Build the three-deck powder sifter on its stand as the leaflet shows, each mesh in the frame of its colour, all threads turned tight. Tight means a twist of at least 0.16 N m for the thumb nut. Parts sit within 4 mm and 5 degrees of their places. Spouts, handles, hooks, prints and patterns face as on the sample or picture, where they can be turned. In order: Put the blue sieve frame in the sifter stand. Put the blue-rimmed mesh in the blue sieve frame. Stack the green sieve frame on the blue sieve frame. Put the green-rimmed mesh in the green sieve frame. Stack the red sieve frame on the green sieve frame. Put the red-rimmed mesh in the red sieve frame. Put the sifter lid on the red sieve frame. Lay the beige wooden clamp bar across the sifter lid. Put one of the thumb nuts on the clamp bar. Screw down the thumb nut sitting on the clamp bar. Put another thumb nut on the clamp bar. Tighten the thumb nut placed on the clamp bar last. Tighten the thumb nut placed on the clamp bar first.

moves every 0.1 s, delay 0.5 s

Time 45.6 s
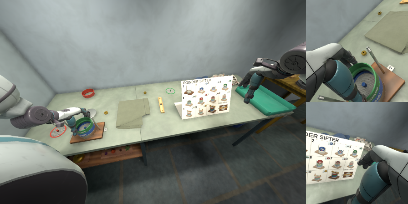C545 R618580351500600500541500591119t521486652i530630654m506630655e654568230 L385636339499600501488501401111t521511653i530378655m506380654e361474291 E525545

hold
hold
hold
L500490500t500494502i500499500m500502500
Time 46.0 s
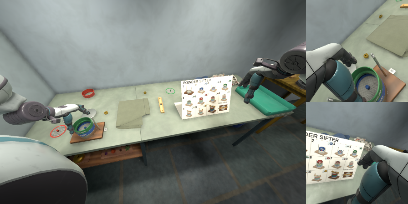C545 R618580351500600501541500591119t521486652i530630654m506630655e654568230 L385630339499600501488501401119t521514652i530374655m505370654e364468287 E525545

L500480501t500490502i500503500m500505500
L501466504500501500500t500487501i500506500m500509500e510473474
L503458509500504500500t500488500i500509500m500511500e509471465
L507458524500509500500t500490499i500510499m500511500e500481463
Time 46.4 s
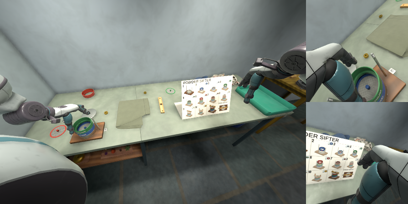C545 R618580351500600500541500591119t521486652i530630654m506630655e654568230 L385630339499600501488501401119t521514652i530374655m505370654e364468287 E525545

L511468537500515500500t500491500i500510500m500511500e486500470
L513483547500518500500t500490500i500510500m500511500e470523481
L513494551500519500500t500489500i500510500m500511500e459541489
L514499552500520500500t500489500i500511500m500511500e452557494
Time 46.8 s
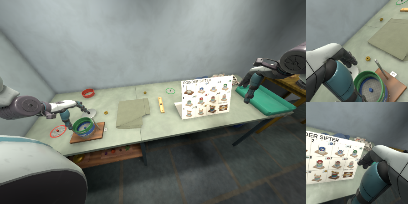C545 R618580351500600500541500591119t521486652i530630654m506630655e654568230 L385621340499600501487501401104t521502654i530379655m506376654e367462282 E525545

L515500551500520500500t500490500i500511500m500511500e453567499
L518499551501519500500t500491500i500511500m500511500
L521500551501519500500t500491500i500511500m500511500
L525501552501518500500t500491500i500511500m500511500
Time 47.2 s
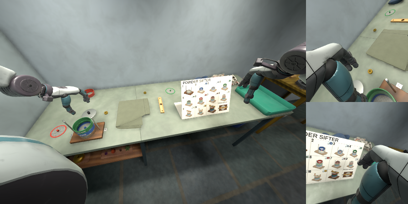C545 R618580351500600501541500591119t521486652i530630654m506630655e653568230 L389609355499600501467501406079t521491653i530392655m506390654e362460271 E525545

L529503552500516500500t500491500i500511500m500511500
L533505548500513500500t500491500i500506500m500505500
L535505543500511500500t500497500i500504500m500505500
L534505535501508500500t500497500m500503500
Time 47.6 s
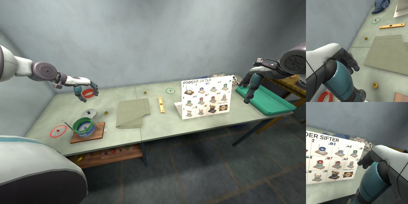C545 R618579351500600501541500591119t521486652i530630654m506630655e654568230 L396609376499600501442500418053t521479653i530406655m506404654e345485271 E525545

L532505528501505500500t500499500i500503500m500501500
L531505524t501494499i500505499m500502500
L534506524501501500500t500498500i500500499m500501500
L538507524i500498500
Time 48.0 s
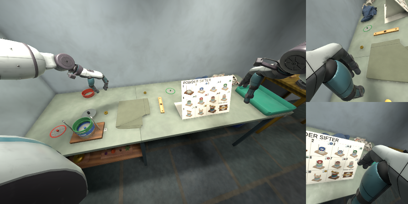C545 R618580351500600500541500591119t521486652i530630654m506630655e654568230 L408611396499600500426500433032t521468653i530417655m506415654e340512284 E525545

L545508524501499500500
L550508524501498500500t500501500
L554509524500497500500
L555510523500497500500
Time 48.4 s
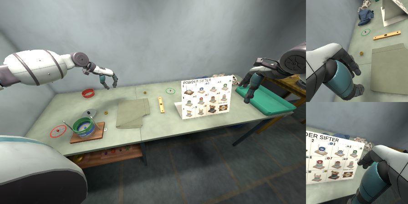C545 R618579351500600500541500591119t521486652i530630654m506630655e654568230 L421613407499600500422500438025t522465653i530421654m506417654e342543295 E525545

L555510523501496500500
L554511523501496500500
L553510523501497501500
L553510523501497500500
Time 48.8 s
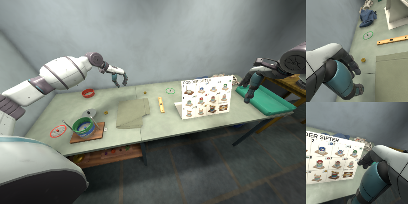C545 R618580351500600500541500591119t521486652i530630654m506630655e654568230 L438616417500600501423500437027t521465653i530418655m506418654e354570307 E525545

L553510523501497500500
L554511523501496500500
L554510524501496500500
L553511523501497500500
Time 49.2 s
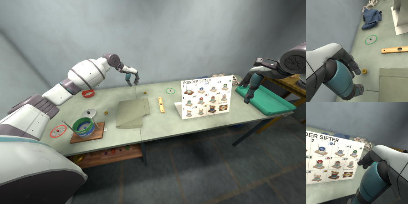C545 R618580351500600500541500591119t521486652i530630654m506630655e654568230 L460621427500600500426500433027t521466653i530418655m506418654e372583320 E525545

L553511523501497500500
L553511523501497500500
L553510524502496500500
L552510524502496500500
